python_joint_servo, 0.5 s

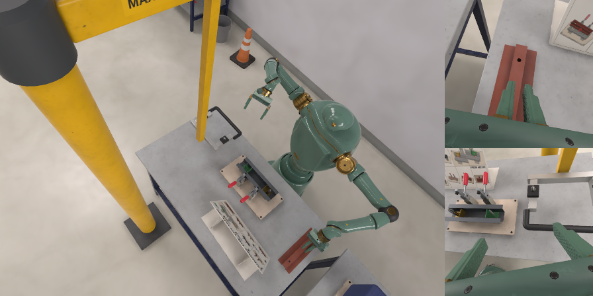R joints 138 73 -91 126 -103 88 1, 451 -252 348, 57 34 -74, 51 -86 0, 106. L joints 50 101 -55 114 79 -51 -123, 468 538 102, 59 15 -80, 24 -97 -1, 14. Torso joints 281. Base. Camera 1128 437 1566, -29 -39 -88, -91 41 12
right.servo_j([2.417, 1.282, -1.588, 2.194, -1.801, 1.542, 0.017])
right.gripper.move(0.106)
left.servo_j([0.880, 1.758, -0.962, 1.989, 1.381, -0.891, -2.145])
left.gripper.move(0.014)
torso.move(0.281)
base.move(0.000, 0.000, 0.000)

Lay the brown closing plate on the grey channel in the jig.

left.servo_j([0.845, 1.731, -1.023, 1.970, 1.259, -0.803, -2.092])
left.gripper.move(0.059)
